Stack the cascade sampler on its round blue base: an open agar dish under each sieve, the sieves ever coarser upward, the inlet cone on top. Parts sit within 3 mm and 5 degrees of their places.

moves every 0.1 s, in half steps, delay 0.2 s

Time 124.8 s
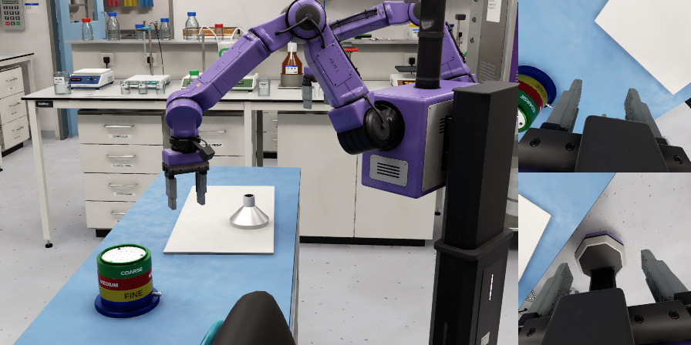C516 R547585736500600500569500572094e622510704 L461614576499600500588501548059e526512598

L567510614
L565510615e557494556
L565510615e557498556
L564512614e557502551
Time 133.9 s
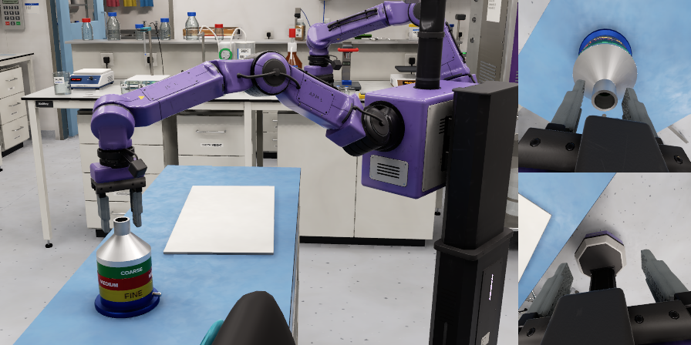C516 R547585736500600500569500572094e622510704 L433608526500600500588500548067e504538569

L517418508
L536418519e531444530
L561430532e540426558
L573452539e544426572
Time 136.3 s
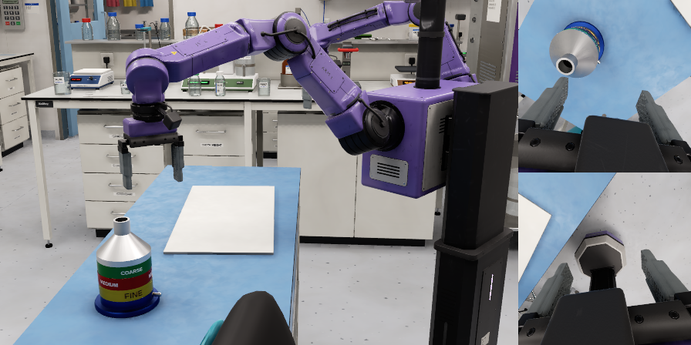C516 R547585736500600500569500572094e622510704 L449588535500600500588500548094e515519585

done
